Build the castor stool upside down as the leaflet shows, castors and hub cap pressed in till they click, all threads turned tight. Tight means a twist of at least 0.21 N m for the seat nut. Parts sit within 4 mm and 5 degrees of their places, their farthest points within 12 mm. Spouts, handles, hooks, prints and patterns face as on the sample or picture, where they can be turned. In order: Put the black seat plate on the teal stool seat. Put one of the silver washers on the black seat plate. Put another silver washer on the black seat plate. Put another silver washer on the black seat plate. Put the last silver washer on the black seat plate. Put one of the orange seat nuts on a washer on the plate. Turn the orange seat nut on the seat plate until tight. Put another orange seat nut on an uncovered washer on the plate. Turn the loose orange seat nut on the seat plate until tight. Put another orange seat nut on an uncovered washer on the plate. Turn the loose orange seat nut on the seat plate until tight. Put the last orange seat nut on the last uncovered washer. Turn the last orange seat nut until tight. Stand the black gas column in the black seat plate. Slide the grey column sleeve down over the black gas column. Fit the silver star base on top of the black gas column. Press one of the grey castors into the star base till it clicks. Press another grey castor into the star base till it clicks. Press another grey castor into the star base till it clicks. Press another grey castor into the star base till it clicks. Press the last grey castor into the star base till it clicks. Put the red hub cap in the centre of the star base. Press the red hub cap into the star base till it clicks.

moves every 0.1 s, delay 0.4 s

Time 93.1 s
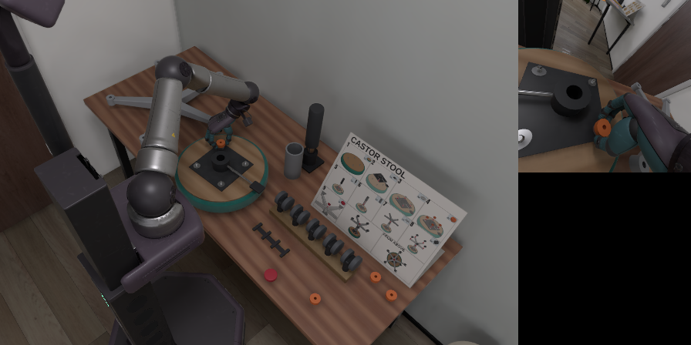C551 R469803533500600500404500474033t514521625i524568626m506569625r490543556l478542551e445696498

Ri500499500r500501503l500500503
R499499499r500500502l500500502
R496497498r500500502l500500502
R493495497
R492496490r500499501
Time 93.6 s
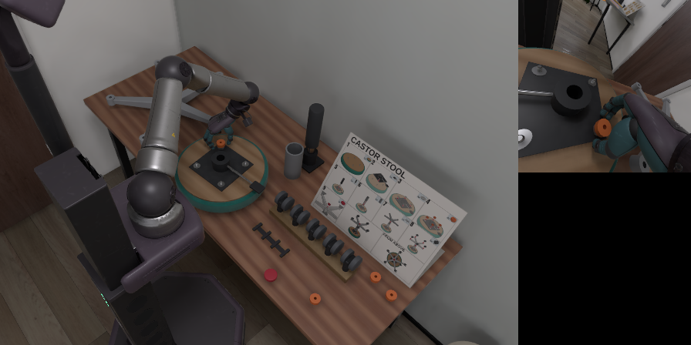C551 R469803533500600500404500474044t514517625i524577625m506576625r490542563l478540557e445696498

R492497483r500499501
R488498480t501501500
R482499483r500500501
R477500493500500501500t502506499
R476499502t501508499
R480500513t498509499
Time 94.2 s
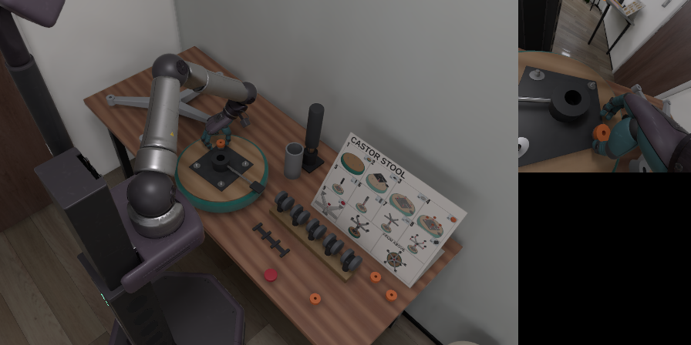C551 R467802530501600500403501474048t513513625i524576625m506576625r490540565l478539559e442692497

R487499520
R498500524t492503500
R508500522t491498500
R518501515t492494500
R523501506t494491501
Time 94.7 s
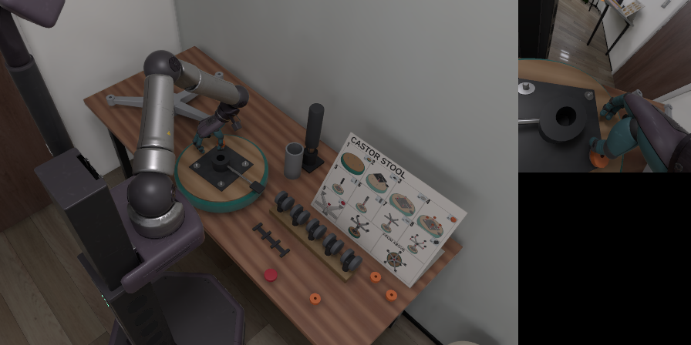C551 R458802529500600500403500474038t522523624i524576625m506576625r490540566l478539559e438691496

R524500495t497489501
R520500486t501489501
R511499479t503493501
R502499476t506496501
R491499479t505500501
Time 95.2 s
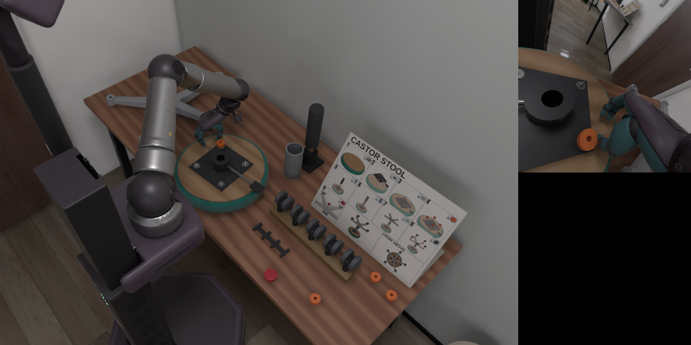C551 R463802536500600500404500474039t509522623i524576625m506576625r490540566l478539559e442696498

R483499483t505503500
R478500493t503505500
R476499502t502508500
R480500513t500510499
R487500520t496510499
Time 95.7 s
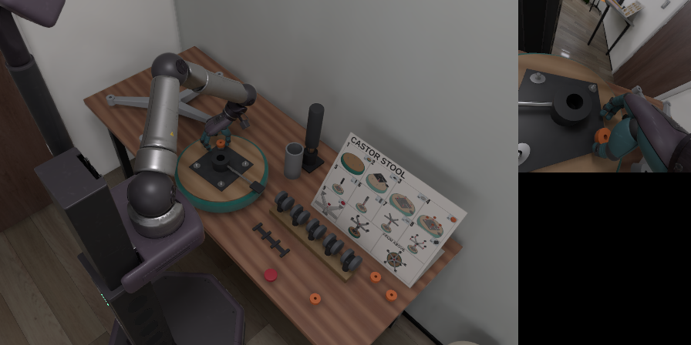C551 R465803527500600500403500474052t515510625i524576625m506576625r490540566l478539559e441692496

R498500524t491507499
R508500524t489500500
R518500516t489494501
R524501507t493491501
R524500495t496489501
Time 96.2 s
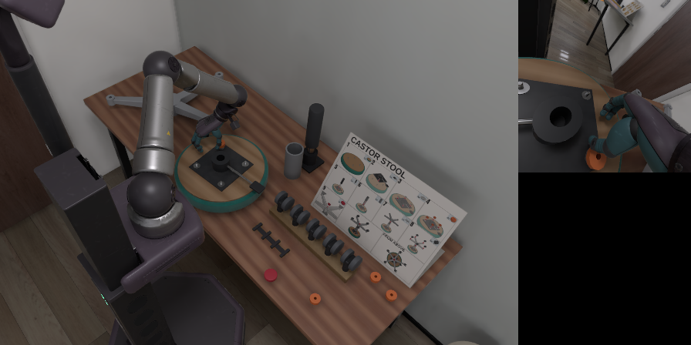C551 R458802530500600500403500474038t523524623i524576625m506576625r490540566l478539559e438692497

R520500487t500489501
R513500487t503492501
Rt505496501
Rt505500500
Rt504503500
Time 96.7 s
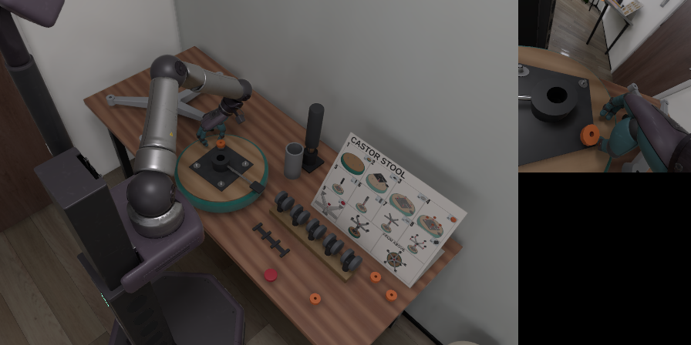C551 R465803535500600500403500474042t508519624i524576625m506576625r490540566l478539559e443695498

Rt503504500
hold
R499498494
R498498486t501503500
R493498481
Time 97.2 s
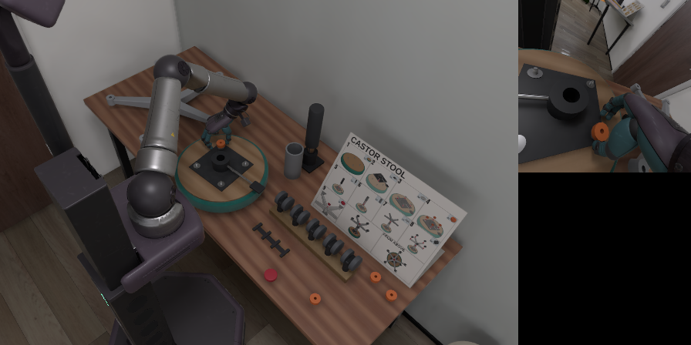C551 R467803533500600500403500474046t514516625i524576625m506576625r490540566l478539559e444695498

R486498481
R479498488t502506499
R475499498
R477499508500500500500t499508499
R483499517
R493499523t493504500
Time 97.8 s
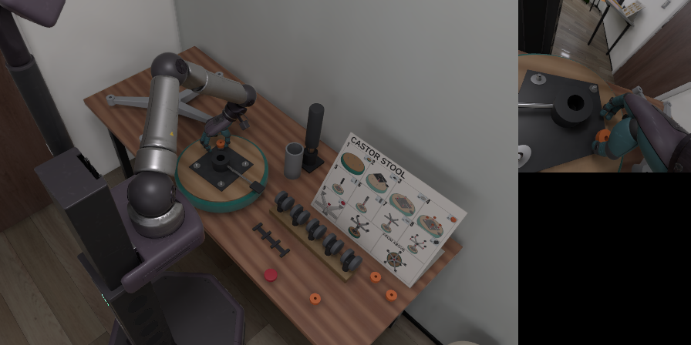C551 R464803527500600500403500474048t517513625i524576625m506576625r490540566l478539559e441691496

R504500524t491499500
R514501518t491495501
R522500510t494492501
R524500499t497490501
R522500488t500489501
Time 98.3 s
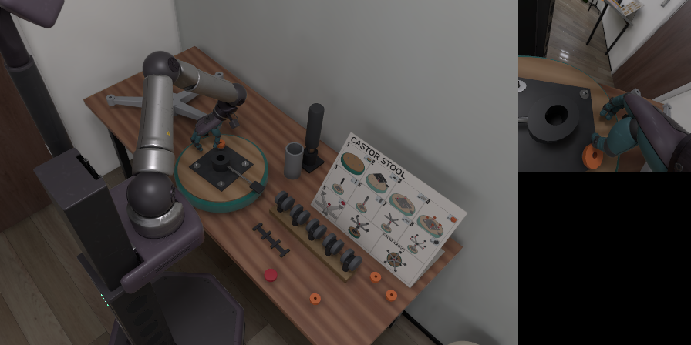C551 R458802532500600500403500474035t519526623i524576625m506576625r490540566l478539559e438693497

R514500480t503492501
R505499476t505495501
R494499478t505498500
R485499482t505501500
R479499491t503503500
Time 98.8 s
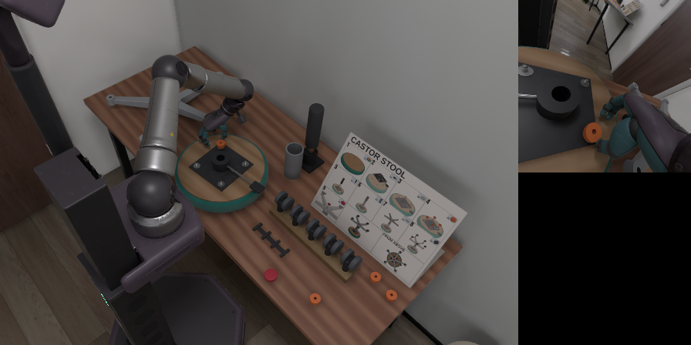C551 R466803534500600500403500474045t509516624i524576625m506576625r490540566l478539559e443695498

R476499500t502506500
R479499510t500509499
R485500519t496510499
R495500524t492509499
R505500525t489504500
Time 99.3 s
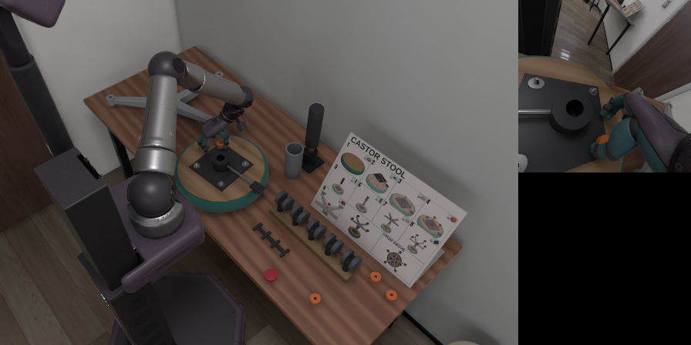C551 R462803527500600500403500474052t519509625i524576625m506576625r490540566l478539559e439691496

R516500519t487496501
R524501508t490492501
R525500497t494490501
R521500486t499489501
R512499480t502492501
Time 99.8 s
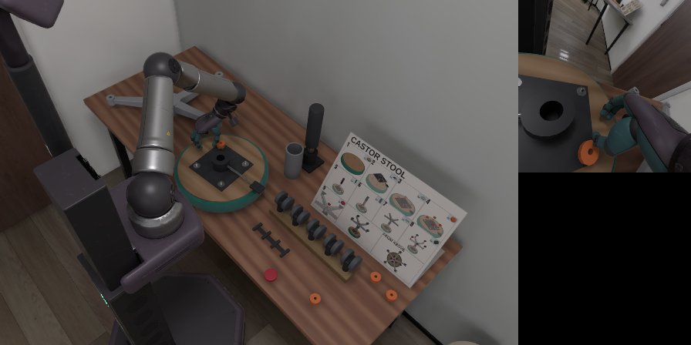C551 R459802534500600500403500474034t517527623i524576625m506576625r490540566l478539559e439694498

R503499476t505495501
R492499478t505498501
R483499483t506502500
R478500493t504504500
R476499503t503508500
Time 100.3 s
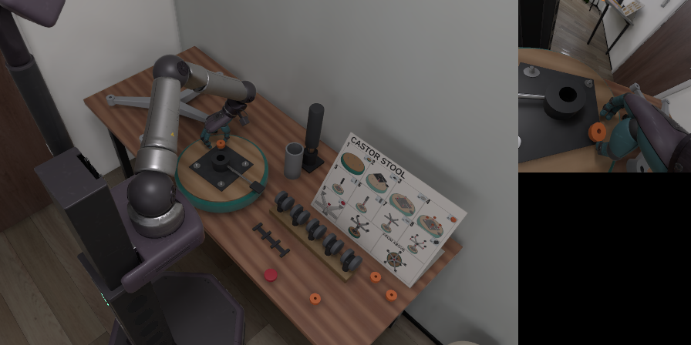C551 R467803531500600500403500474049t509512624i524576625m506576625r490540566l478539559e443694497

R477496509t500510500
R479489510t496511499
R491485510t491510499
R512485509t491504499
R530491508t498499500
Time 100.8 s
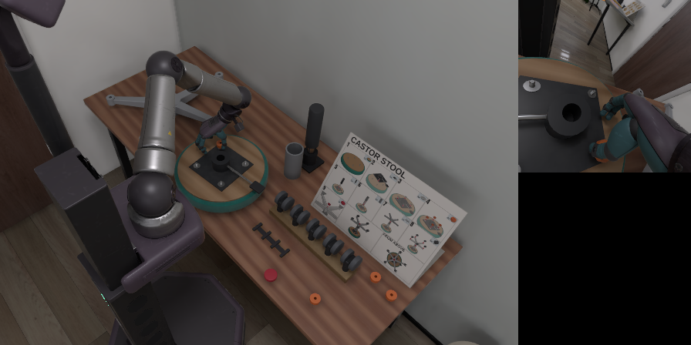C551 R460803527500600500403500475049t523512625i524576625m506576625r490540566l478539559e438691496

R539498508t500497500
R534508507
R521517504t501498500
R509518501
R502512499
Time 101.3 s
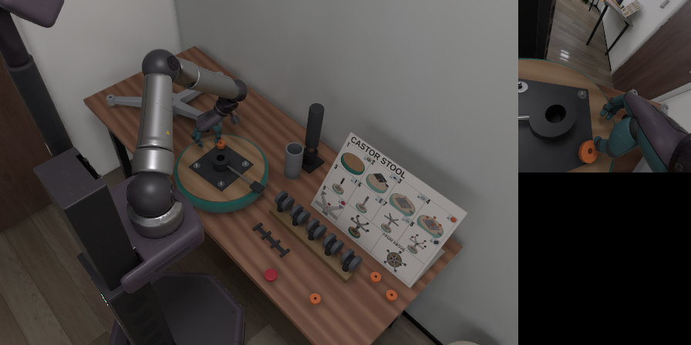C551 R463798532500600500403500474041t514520624i524576625m506576625r490540566l478539559e441691496

hold
hold
hold
R495497498
R491496496
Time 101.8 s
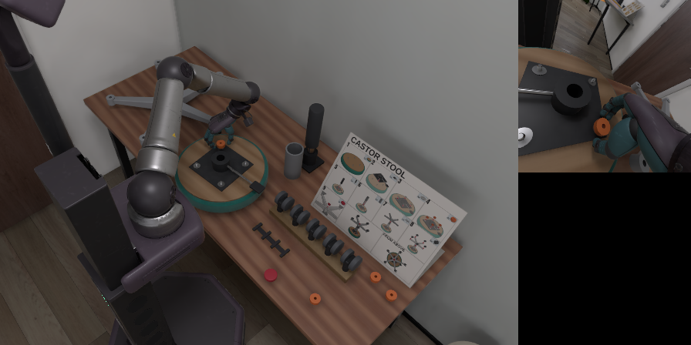C551 R470804533500600500403500474043t515518624i524576625m506576625r490540566l478539559e446697498

R490496489
R491497482
R488498480
R482499483
R477499492t501505500
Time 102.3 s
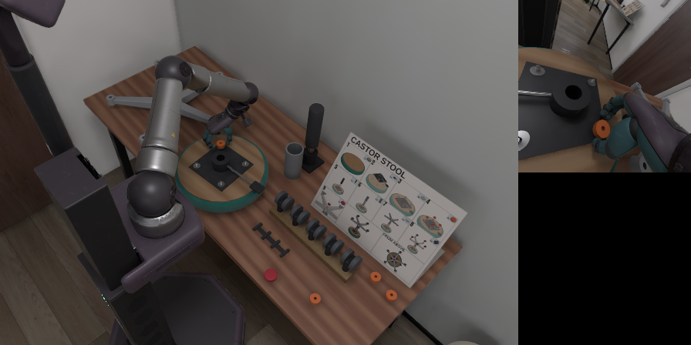C551 R468803532500600501403500474046t514515624i524576625m506576625r490540566l478539559e444695498

R476499501t500507500
R480499512t498508500
R486500519t495508500
R496500524t491504500
R506499524t490499500
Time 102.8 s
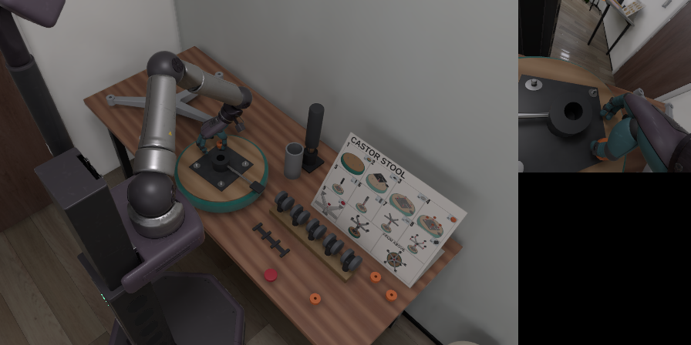C551 R462803527500600500403500474048t520513625i524576625m506576625r490540566l478539559e439691496

R510493520t492495500
R510487515t495492500
R513485504t500495500
R518487494t503497500
R524495487
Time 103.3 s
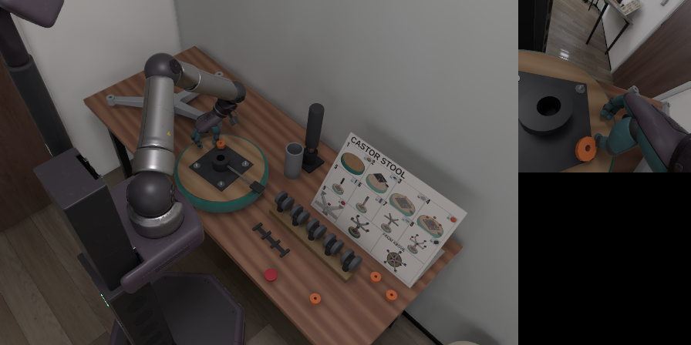C551 R460802536500600500403500474039t512522624i524576625m506576625r490540566l478539559e439694498

R524503485
R517513489t501499500
R509519493
R503516497
hold
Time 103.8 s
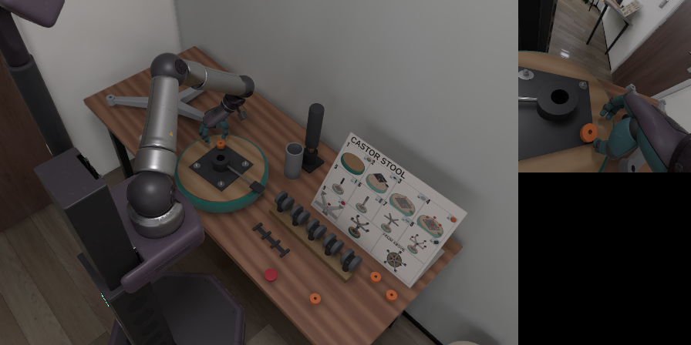C551 R468800534500600500403500474043t514518624i524576625m506576625r490540566l478539559e444694497

hold
hold
hold
Rt500505500i500495500m500495500
hold
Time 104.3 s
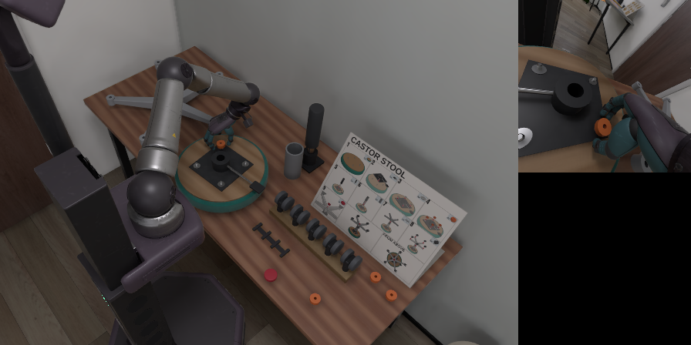C551 R470805533500600500403500474044t515517624i524576625m506576625r490540566l478539559e446697498

Rm500495500
Rt500504500i500495500m500495500
Rm500495500
Rt500503500i500495500m500495500
Rt500501500i500495500m500495500
Rt500499500i500495500m500497500
Rt500501500i499500500m500499499
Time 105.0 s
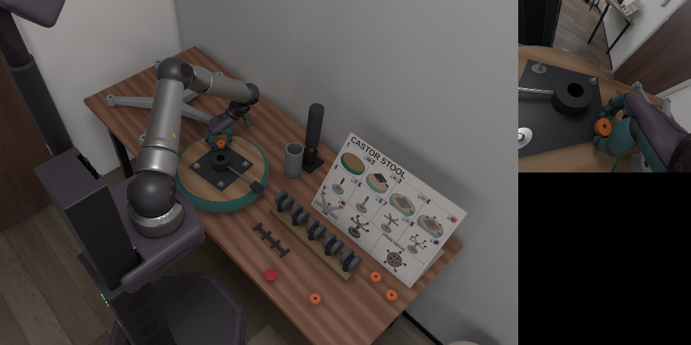C551 R470805533500600500403500474032t515523624i524570625m506569625r490540566l478539559e446697498

Rt501513497i499496498m500494497r500500499l501500499
Rt502525493i498490497m500489495r500500497l501500497
Rt503531489i498485495m499485494
R500499499500506500500t502522494i499489497m499489496r500500497
R499499499500517500500t501520494i499490497r500500497l501500498
R499499500500534500500i499491497m500490496l501501498
R499499500501551500500r500500497l500501498
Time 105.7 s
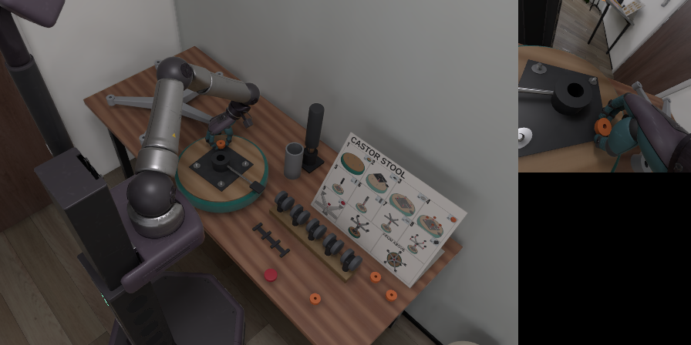C551 R470805533500600500403500474025t515526624i523565625m506566625r490540564l479539558e446697498

R499499500501563500500r500500497l500500498
R499499500500569500500t501522493i498490497m500489496l500500498
R500499500500571500500t502525492i498489497m500488495r500501497l500501498
R500499500500571500500t502528490i498488496m500487495l500501498e479472487
R500499499500565500500t502530489i498487496
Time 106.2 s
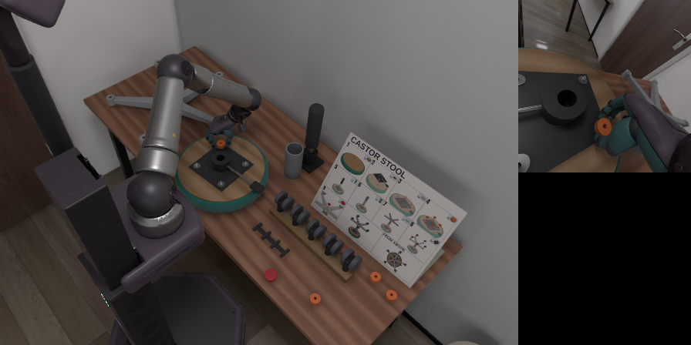C551 R470805533500600500401500517024t515526624i524565625m506565625r490540560l479540554e446690495

R500499499500554500500i498488496r500501499l500501499
R500499499500538499500m499487494
R500499499500521499500
Rt504529489m499486494r500501499
Rt503522493i499491497m499489496
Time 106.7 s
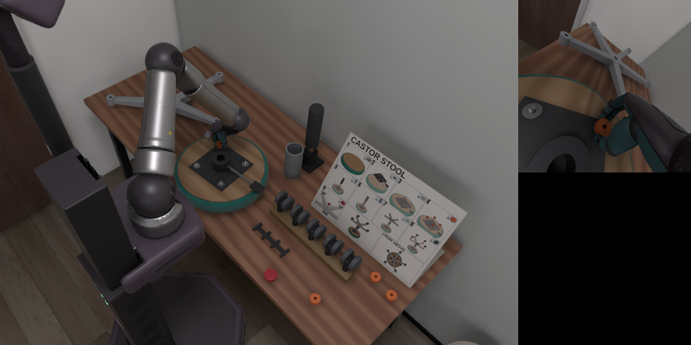C551 R469805533500600500461500592024t514525624i524564625m507565625r490541557l478541552e439679490

Rt503520494i499492498m500490496r499501499
hold
R500499499500501500500m500490496
R500499499500510500500
R500499499500522500500
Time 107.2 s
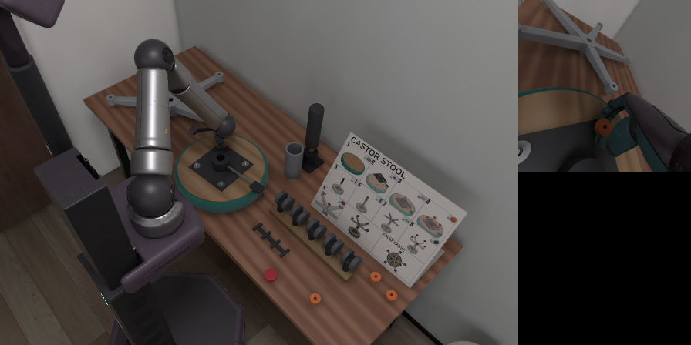C551 R469805533501600499486501599024t514526624i524564625m506565625r490543556l478542551e436677489

R500499500500538500500e466499497
R500499500500551500500
R500499499500559499500t503524493i498491497m499489496
R500499499500561499500t504527491i498489496m499488495
R500499499500553500500t504530489i498488496m499487495
R499499499501542500500
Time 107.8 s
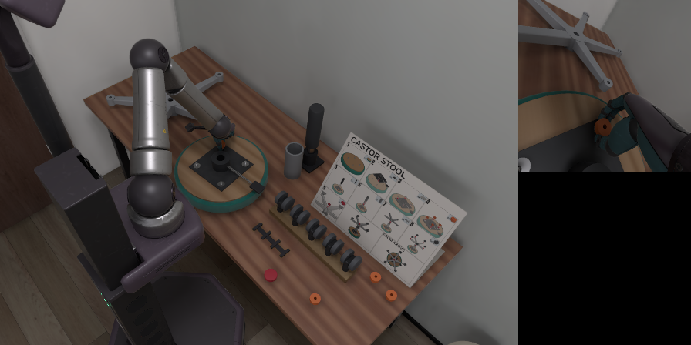C551 R470805534500600499515501599024t515525624i524564625m507565625r489543556l478542551e427676488

R499499499501526500500t504532489i498486496m499484494
Rt504528491i498487496m500486495
Rt504525492i498489496m500487495
R500499499t504522494i498490497
Rm499487495
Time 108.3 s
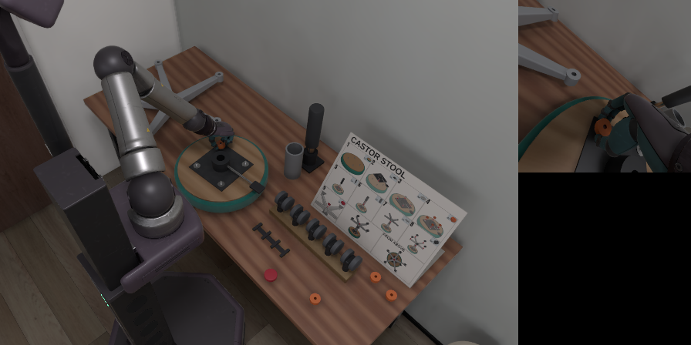C551 R470805534499600500579501561024t514526624i524564625m506565625r489543556l478542551e406682485

hold
R500499499500505500500
R500499499500513500500
R500499499500524500500
R500499499500536500500e479519500
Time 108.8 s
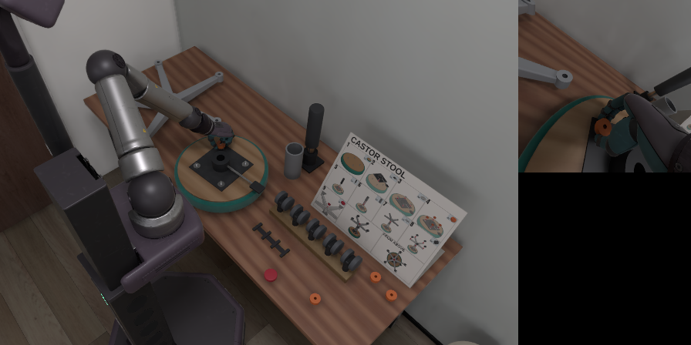C551 R470805534500600500583500556024t514526624i524564625m506565625r489543556l478542551e405683485

R500499499500544500500t504526491i498488496m500487495
R500499499500549500500t505529489i497487495m500485494
R499499499500546500500t505532488i497485495m499484493
R499499499500538500500
R500499499500526500500
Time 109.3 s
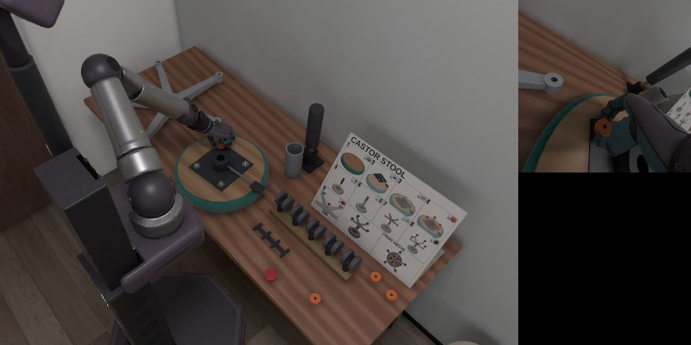C551 R470805534499600500596501528024t515526624i524564625m506565625r489543556l478542551e399688485

R500499499499515500500
Rt504527490i498486495m500485494
R500499499500502500500t503522493i499489496m500488495
hold
hold
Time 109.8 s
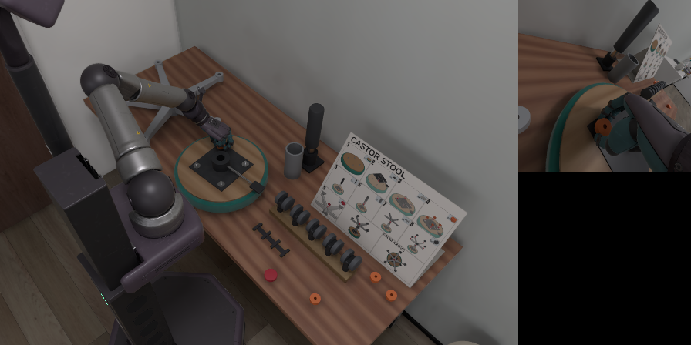C551 R470805534500600500596500472023t515527624i524564625m505565626r489543556l478542551e398696488

R500499499500508500500i498489497
R500499499500518500500
R500499499500532500500
R500499499500542500500
R500499499500548500500t502522493
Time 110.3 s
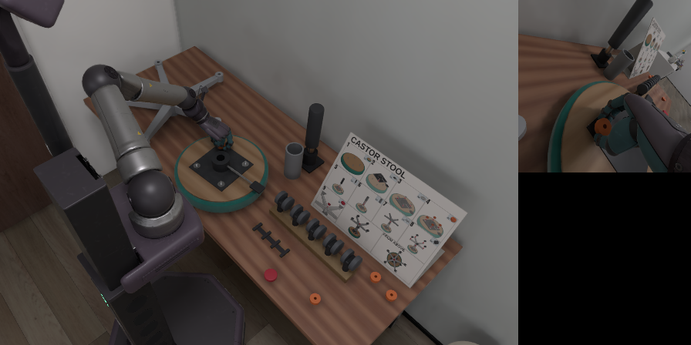C551 R470805533500600500594500465024t516526624i524565625m505565626r489543556l478542551e398697488

R500499499500549500500t502525492i498487496m500486495
R500499499500543500500t503528490i498485495m500485494
R500499499500533501500t504530489i497484495m500483493
R499499499500520501500t505528490i497486495m500484493
Rt506530489i497485495m499482493
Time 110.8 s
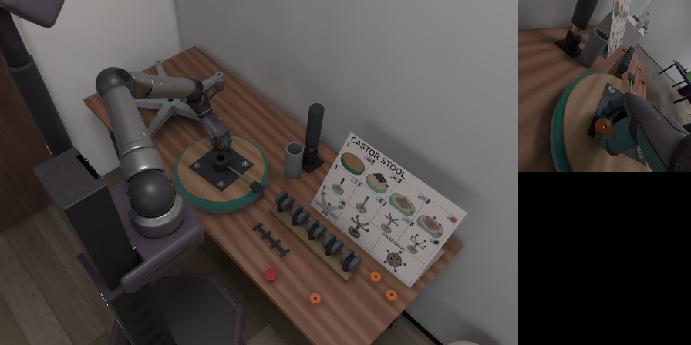C551 R470805533500600500555500417024t514527624i524564625m506566626r489543556l478542551e407704495

hold
R499499499501501500500t507530489
hold
hold
R499499499500509500500
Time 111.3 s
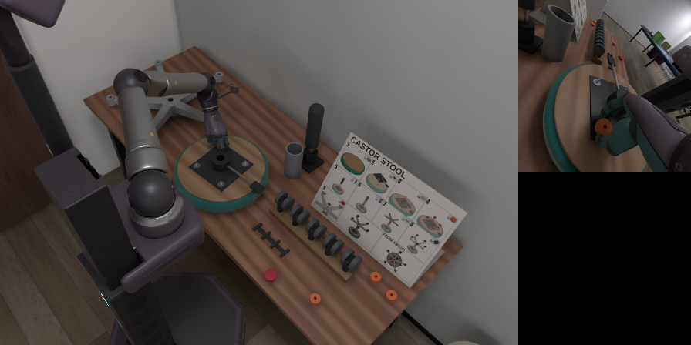C551 R470805533500600500534500406023t513527624i524564625m506566626r489543556l478542551e414707498

R499499499500518500500
R499499499500526501500
R499499499501526501500
R499499499501519501500t508531488m500482492
R499499499501510500500
